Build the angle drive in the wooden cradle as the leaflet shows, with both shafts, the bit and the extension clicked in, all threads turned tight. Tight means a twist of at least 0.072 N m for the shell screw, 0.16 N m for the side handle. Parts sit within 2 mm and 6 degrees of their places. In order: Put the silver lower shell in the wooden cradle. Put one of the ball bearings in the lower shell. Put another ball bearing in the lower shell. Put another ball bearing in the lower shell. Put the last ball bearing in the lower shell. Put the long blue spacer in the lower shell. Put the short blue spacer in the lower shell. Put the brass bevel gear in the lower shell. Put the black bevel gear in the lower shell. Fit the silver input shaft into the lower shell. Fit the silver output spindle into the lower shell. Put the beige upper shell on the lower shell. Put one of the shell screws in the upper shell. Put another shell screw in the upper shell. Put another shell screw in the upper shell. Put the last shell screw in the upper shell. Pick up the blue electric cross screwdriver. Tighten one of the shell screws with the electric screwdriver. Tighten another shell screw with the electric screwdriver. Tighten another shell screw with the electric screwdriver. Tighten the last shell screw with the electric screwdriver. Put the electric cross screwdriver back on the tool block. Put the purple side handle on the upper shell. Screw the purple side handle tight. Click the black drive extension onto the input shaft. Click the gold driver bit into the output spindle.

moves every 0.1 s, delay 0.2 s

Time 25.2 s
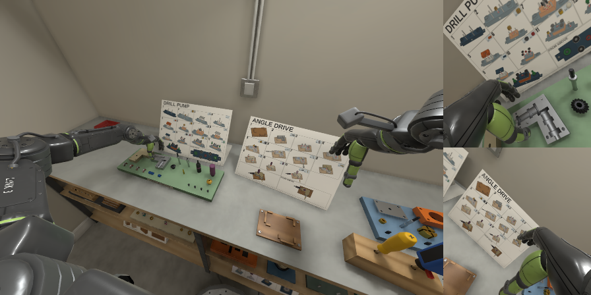C540 R581571317500600500531500595096t515488623i521606624m504606625r487607622l472604602e627552247 L416632396500600500475500403063t515492624i524414626m506414625r490460566l479461560e393556304 E518540

L502512497501500501500
L502510498
L501506498
hold
hold
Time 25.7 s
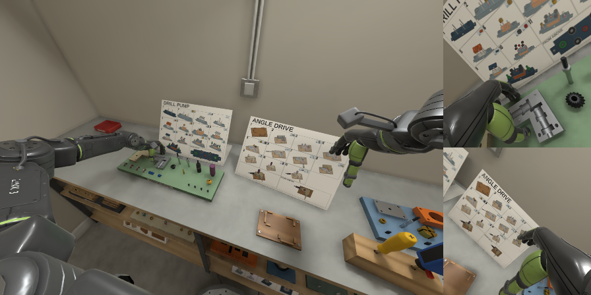C540 R581571317500600500531500595096t515488623i521606624m504606625r487607622l472604602e627552247 L417639395499600502474501403063t515492624i524414626m506414625r490460566l479461560e394558305 E518540

Lt500496500i500503500m501504500
Lt500495500i500504500m501505500
Lt500495500i500504500m500505500
Lt500496500i500504500m500505500
Lt500496500i500505500m500505500
Lt500496500i500505500m500505500
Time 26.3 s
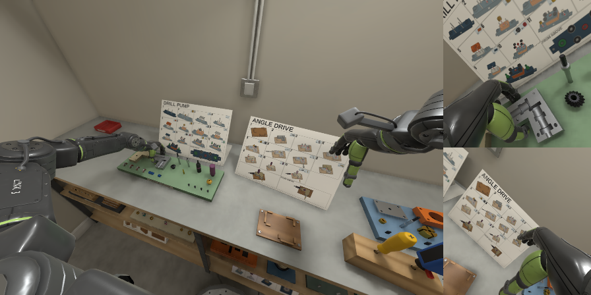C540 R581571317500600500531500595096t515488623i521606624m504606625r487607622l472604602e627552247 L417640395499600502474502403054t515487624i523418626m506419625r490460566l479461560e394558305 E518540

Lt500496500i500505500m500505500
Lt500496500i500506500m500505500
Lt500496500i500506500m500501500
Lt499500500i500501500m500501500
Lt501488498i499506499m500507498r500499498l500500499
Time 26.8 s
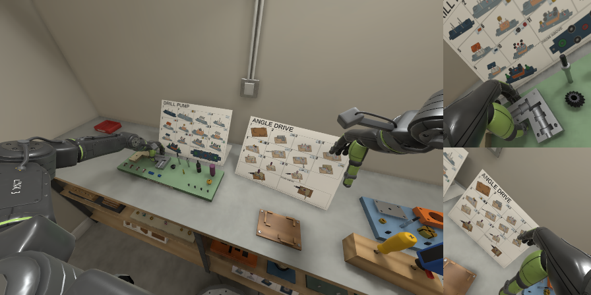C540 R581571317500600500531500595096t515488623i521606624m504606625r487607622l472604602e627552247 L417640395499600502474502403042t515482625i524425626m507425626r490460566l479461560e394558305 E518540

Lt502472492i499514496m499515495r500500497l501500497
Lt504460485i498521494m499521492r500500497
Lr500500497l501499497
Lt504461485i498522494m499521492r500500497
Lr500500497l500500498
Lr500500497l500500498
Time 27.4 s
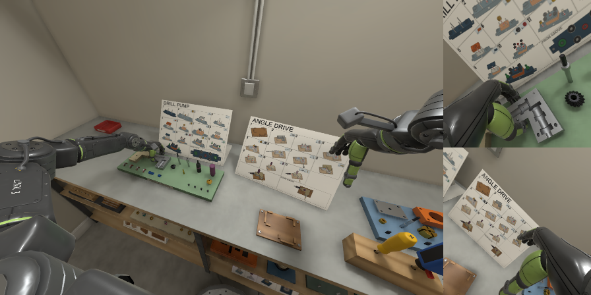C540 R581571316500600500531500595096t515488623i521606624m504606625r487607622l472604602e627552247 L417640395499600502474502403037t515479624i523427625m506427625r490460562l479460556e394558305 E518540

hold
L501493498r500499497l500499498
L501487497e498493499
L502480489
L505475478r499499499l500499498
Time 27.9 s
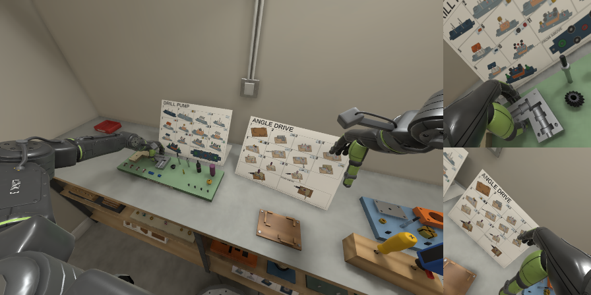C540 R581571316500600500531500595096t515488623i521606624m504606625r487607622l472604602e628551247 L417638395499600502474501403037t516479624i524427625m506427625r491459558l479459553e393557304 E518540

L512474465e476495472
L523477456
L534483453r500499499
L543487455
L550491458499501500500
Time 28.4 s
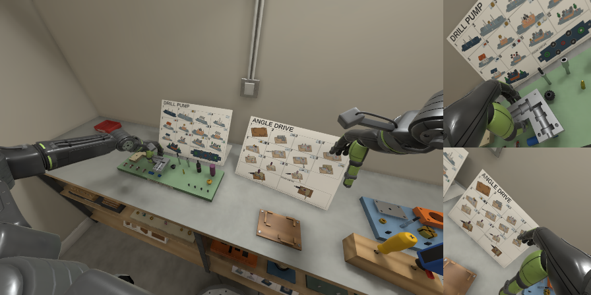C540 R581571316500600500531500595096t515488623i521606624m504606625r487607622l472604602e628552247 L423628379499600503474502403037t516479624i524427625m506427625r490458557l478458551e384554293 E518540

L553493461
L554495464
L555496464499501499500e514495519
L556497465
L556497468
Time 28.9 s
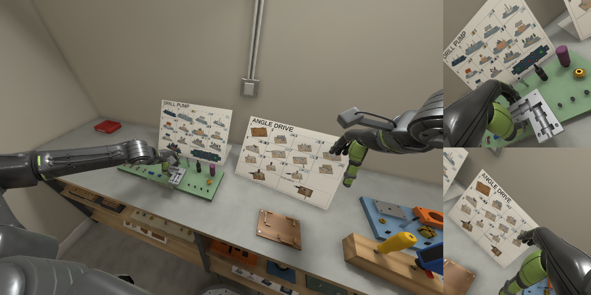C540 R581571317500600500531500595096t515488623i521606624m504606625r487607622l472604602e627552247 L450625358499600502473502404037t516479624i524427625m506427625r490458556l478458551e382555290 E518540

L558498469
L557498471e539498541
L558499471499501500500e547499542
L558499472e554502540
L559499473499501499500e561504536
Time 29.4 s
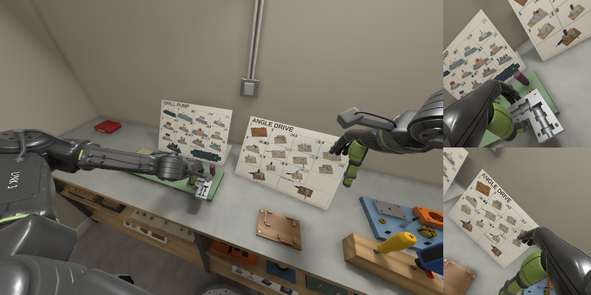C540 R581571317500600500531500595096t515488623i521606624m504606625r487607622l472604602e627551247 L483624340499600502472501404037t516479624i524427625m506427625r490458556l478458551e402553312 E518540

L560499475e565504532
L559499478e569505525
L560501478e569506518
L561501479500501500500e569507511
L560501480e566509504
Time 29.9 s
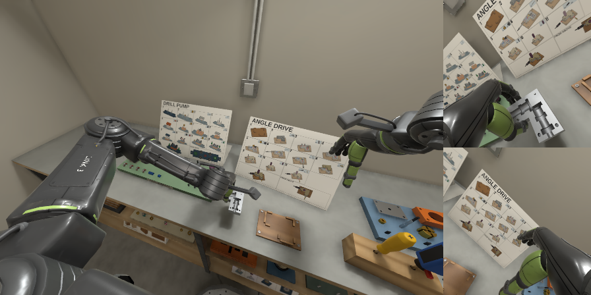C540 R581571316500600500531500595096t515488623i521606624m504606625r487607622l472604602e627551247 L511625328500600501471501404037t516480624i524427625m506427625r490458556l478458551e429555326 E518540

L560503482e563511498
L558505484e561511492
L551506487500501499500e552510489
L541509490e539510489
L526510494
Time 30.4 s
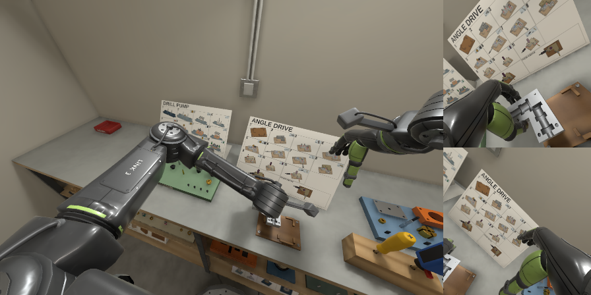C540 R581571316500600500531500595096t515488623i521606624m504606625r487607622l472604602e627551247 L543628319499600501471500404037t516480624i524427625m506427625r490458556l478458551e465560327 E518540

L514510497500500499500
L504506499
L500501500
Lt503460485m500520493r500499500
hold
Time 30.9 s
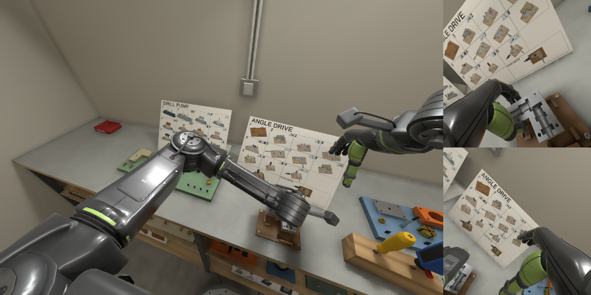C540 R580571317500600500531500595096t515488623i521606624m504606625r487607622l472604602e626551247 L554633317500600500470500405037t516480624i524427625m506427625r490458556l478458551e478565323 E518540

hold
hold
L498499500
L496499500
hold
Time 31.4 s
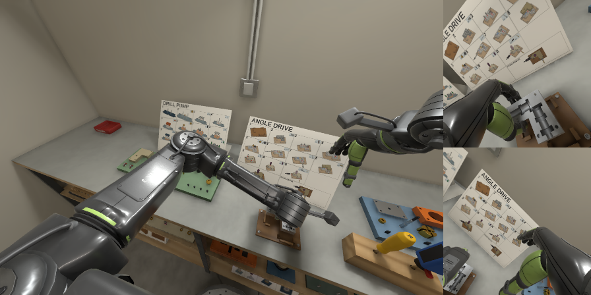C540 R581571316500600500531500595096t515488623i521606624m504606625r487607622l472604602e626551247 L554633317500600501470500405037t515480624i524427625m507427625r490457556l478458551e478565323 E518540

hold
hold
L499501497499500499500
L500504495499500497500
L499507493499501496500
L499508492499501496500
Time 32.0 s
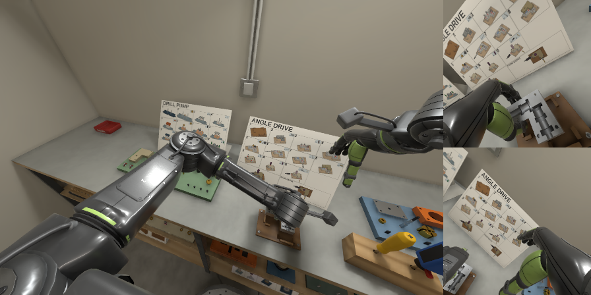C540 R581571316500600500531500595096t515488623i521606624m504606625r487607622l472604602e626551247 L553634317500600500470500405037t515480624i524427625m507427625r490457556l478458551e477565323 E518540

L499507493499501497500
L500505494498501497500
L500502496499500498500
L499499498t505460485
hold
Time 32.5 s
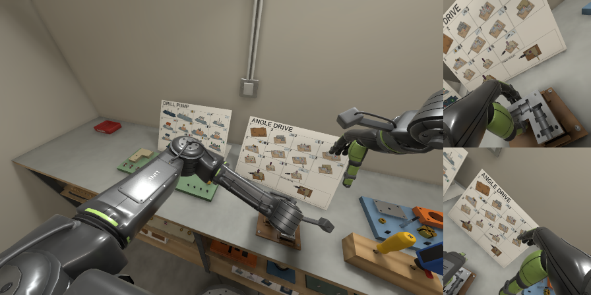C540 R581571316500600500531500595096t515488623i521606624m504606625r487607622l472604602e626551247 L554639313506600497469500405037t514480624i524427625m507427625r490457556l478458551e475570323 E518540

hold
L500499500497499505500
L500500500494499510500
L501502499495499508500
L500504499
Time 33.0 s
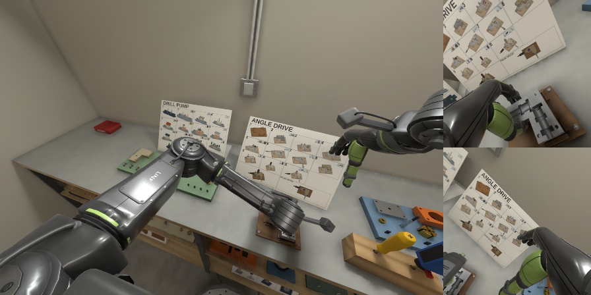C540 R581571316500600500531500595096t515488623i521606624m504606625r487607622l472604602e627551247 L554639313502600495470496405037t515480624i524427625m507427625r490457556l478458551e477570322 E518540

L499503499
L500500500
L501499501t506460484
L501499501
L500500500502500498500e498509499
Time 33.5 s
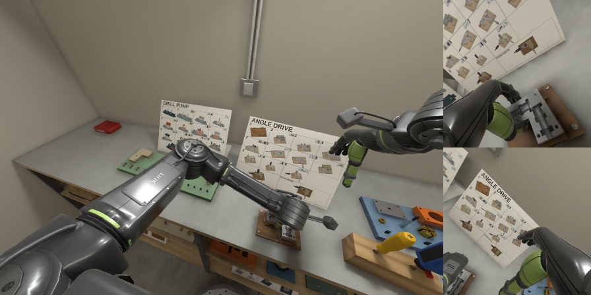C540 R581571317500600500531500595096t515488623i521606624m504606625r487607622l472604602e627551247 L555641313496600492471491405037t515480624i524427625m507427625r490457556l478458551e479570321 E518540

L499502499503500495500e495513499
L498503499503500494500
L497502498503500494500
L497501498503500496500
L498501499
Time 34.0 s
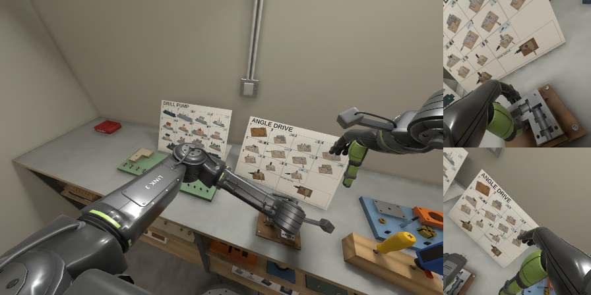C540 R581571317500600500531500595096t515488623i521606624m504606625r487607622l472604602e627552247 L554642313503600496470498405037t515480624i524428625m507427625r490457556l478458551e477574322 E518540

L499500499500500499500
hold
hold
Lt505469490i497516496m499515495
Lt502489498i499506499m500505499
